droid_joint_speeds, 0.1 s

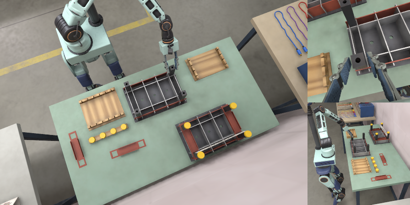R joints -102 45 -42 104 -4 28 76, 348 459 964, 53 0 -85, -2 -100 -1, 46. Torso joints 409. Base. Camera 723 160 2031, -20 10 -98, 38 92 2

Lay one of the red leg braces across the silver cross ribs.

[-0.05, -0.16, -0.07, 0.00, -0.05, 0.14, -0.04, 0.67, 0.000, 0.000, 0.000, 0.00]
